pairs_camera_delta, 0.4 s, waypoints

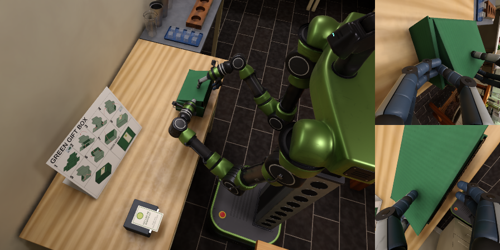R 104 -208 1439, -34 41 85, 92 -6 39, 76, tips 0 -48 145, 12 46 147, -12 44 147. L 19 -98 1395, 12 -23 97, 49 -83 -26, 0, tips 0 5 144, 12 -2 146, -12 -4 146. Base. Camera 2089, 3 -52 -85

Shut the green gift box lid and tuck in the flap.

R: position x=+21 y=+13 z=+9 rotation rx=-1.4 ry=+4.2 rz=-2.9 grip=+3 thumb thumb_x=+0 thumb_y=-1 thumb_z=+0 index index_x=+0 index_y=+1 index_z=+0 middle middle_x=+0 middle_y=+4 middle_z=+0 | L: position x=+1 y=+3 z=+8 rotation rx=-0.8 ry=+0.0 rz=+0.0 thumb thumb_x=+0 thumb_y=-4 thumb_z=-1 index index_x=+0 index_y=+3 index_z=-1 middle middle_x=+0 middle_y=+1 middle_z=-1 | base forward=+0 left=+0 turn_left=+0.0
